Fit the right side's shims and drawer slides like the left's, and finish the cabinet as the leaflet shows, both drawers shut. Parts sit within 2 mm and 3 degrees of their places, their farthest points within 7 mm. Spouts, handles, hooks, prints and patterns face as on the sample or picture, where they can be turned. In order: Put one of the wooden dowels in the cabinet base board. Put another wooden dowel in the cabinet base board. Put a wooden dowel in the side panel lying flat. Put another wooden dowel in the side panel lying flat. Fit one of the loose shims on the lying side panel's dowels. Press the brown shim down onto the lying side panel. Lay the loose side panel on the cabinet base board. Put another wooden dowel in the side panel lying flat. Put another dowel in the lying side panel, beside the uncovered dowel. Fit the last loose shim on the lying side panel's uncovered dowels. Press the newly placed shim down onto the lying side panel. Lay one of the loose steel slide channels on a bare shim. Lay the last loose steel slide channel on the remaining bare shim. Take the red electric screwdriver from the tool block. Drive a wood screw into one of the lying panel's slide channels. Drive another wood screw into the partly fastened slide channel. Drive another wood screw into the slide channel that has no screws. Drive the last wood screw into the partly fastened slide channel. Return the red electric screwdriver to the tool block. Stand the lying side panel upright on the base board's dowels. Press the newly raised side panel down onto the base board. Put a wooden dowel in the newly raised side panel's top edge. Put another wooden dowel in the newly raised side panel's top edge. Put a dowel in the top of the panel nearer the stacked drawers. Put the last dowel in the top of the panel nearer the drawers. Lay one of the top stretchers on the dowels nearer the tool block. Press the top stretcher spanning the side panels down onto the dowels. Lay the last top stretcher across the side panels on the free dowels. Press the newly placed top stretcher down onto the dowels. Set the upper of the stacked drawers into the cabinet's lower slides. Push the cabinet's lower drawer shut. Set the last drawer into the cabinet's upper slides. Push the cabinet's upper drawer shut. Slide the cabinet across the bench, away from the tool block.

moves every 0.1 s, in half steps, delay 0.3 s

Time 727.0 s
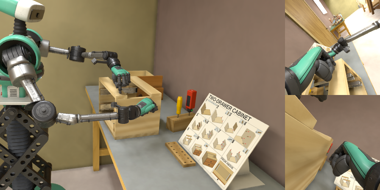C516 R516613576545562564551423538000t521544581i517548625m506544574r490540566l478539560e402601514 L476589581516595472451532581000t521456580i517452624m506457575r490460566l478461559e400563678

L458498608e444504589
L457500607e439506583
L457502607e435510576
L458500608e430508570
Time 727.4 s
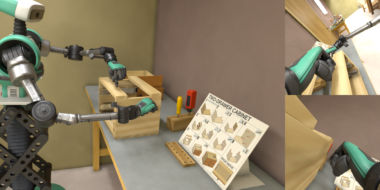C516 R516613576545562564551423538000t521544581i517548625m506544574r490540566l478539560e402601514 L468587601517595472451533581000t521456580i517452624m506457575r490460566l478461559e391564697

L458500608e428504564
L458502608e426502558
L460502607e424500552
L460500607
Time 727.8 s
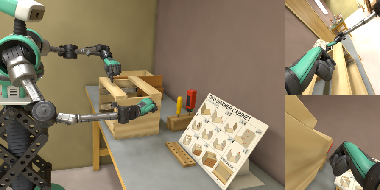C516 R516613576545562564551423538000t521544581i517548625m506544574r490540566l478539560e402601514 L460587623517595472451533581000t521456580i517452624m506457575r490460566l478461559e377566712

L459502605
L461504604
L465508591
L474516569498500501500
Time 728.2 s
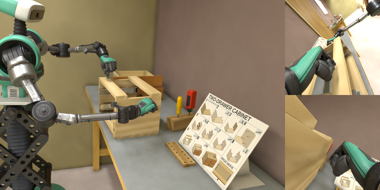C516 R516613576545562564551423538000t521544581i517548625m506544574r490540566l478539560e402601514 L452587645517594472451533581000t521456580i517452624m506457575r490460566l478461559e361566721

L485518541
L493512518
hold
hold
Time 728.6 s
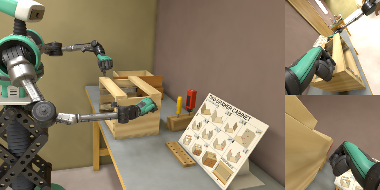C516 R516613576545562564551423538000t521544581i517548625m506544574r490540566l478539560e402601514 L445590663517594471451533581000t521456580i517452624m506457575r490460566l478461559e350566725

hold
L500510500
L500520500
L500526500
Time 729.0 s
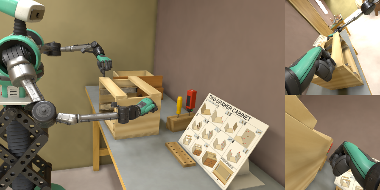C516 R516613576545562564551423538000t521544581i517548625m506544574r490540566l478539560e402601514 L445591663517594471451533581000t521456580i517452624m506457575r490460566l478461559e349566725

L500530500i500501500
L500530500
Li500500501
hold
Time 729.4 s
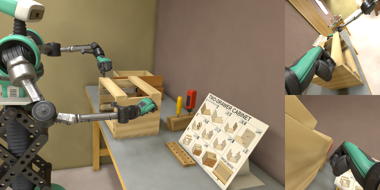C516 R515613576545562564551423538000t521544581i517548625m506544574r490540566l478539560e402601514 L445592663518594471451534580000t521456580i517453624m506457575r490460566l478461559e349567725

hold
L500514500e503494500
L501500502i500501500
L502498499i500501500
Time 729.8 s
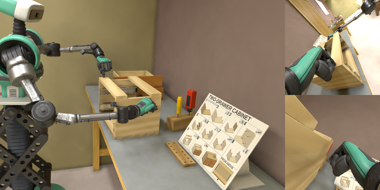C516 R515613576545562564551423538000t521544581i517548625m506544574r490540566l478539560e402601514 L445592663518594470451535580000t521456580i517452624m506457575r490460566l478461559e349567725

L502498499i500503499
Li500501500
hold
R500494500 L500494500i500499501
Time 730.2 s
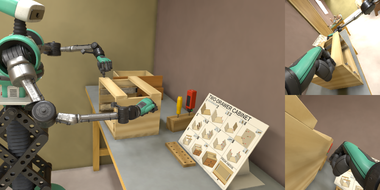C516 R516613576545562564551423538000t521544581i517548625m506544574r490540566l478539560e402601514 L445592663517594471451533581000t521456580i517453624m506457575r490460566l478461559e349566725

R500476500 L502478496
R500452500 L507464490504496499500
R502426499 L521466462510488497500
R502410499 L537476433515480494500
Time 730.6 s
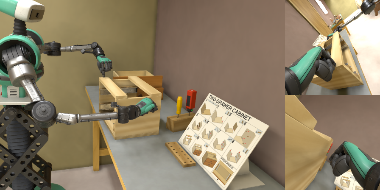C516 R516611576545562564551423538000t521544581i517548625m506544574r490540566l478539560e402601513 L445590663517594471451533581000t521456580i518453624m506457575r490460566l478461559e350565725

R500400500e516444458 L550482413520476493500
R500396500e516438458 L552484409521476492500
R500394497e518436464 L553484408522474493500
R500394500e518438471 L553484411522474493500
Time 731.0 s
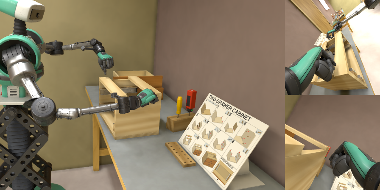C516 R516597576545562564552423538000t521544581i517548625m506544574r490540566l478539560e405592506 L451585654521596481444528578000t521456580i518454624m506457575r490460566l478461559e359563723

R498394501 L553482411524474495500
R498394501 L555484409522474496500e599466416
R500398500 L556484408523472498500e594458405
R500404500 L556484411523472498500
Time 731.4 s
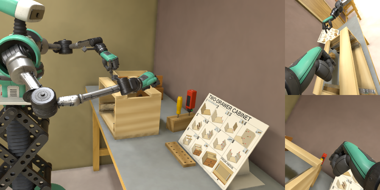C516 R516575576545562564552424538000t521544581i517548625m506544574r490540566l478539560e409579500 L462582636526596501432518571000t521456580i518454624m506457575r490460566l478461559e379558711

R500420500 L556486411524474499500
R499436498 L554486412523476500500
R499464498 L547488423520478500500
L537490440516482501500
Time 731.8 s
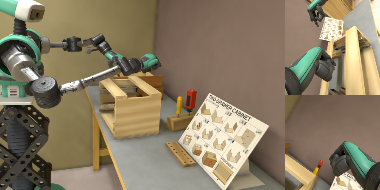C516 R515555575545562564552424538000t521544581i517548625m506544574r490540566l478539560e412570499 L473579619525595521419508558000t521456580i518454624m506457575r490460566l478461559e397550689

R498498501500500500500 L520494467510490500500
L507498490
hold
hold
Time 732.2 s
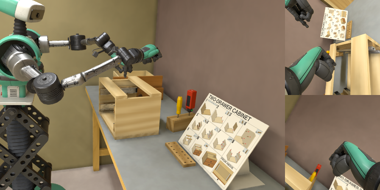C516 R515549575545563564552424538000t521544581i517548625m506544574r490540566l478539560e413568499 L482577605519591536412500547000t521456580i518454624m506457575r490460566l478461559e404545668

hold
hold
hold
L500500500
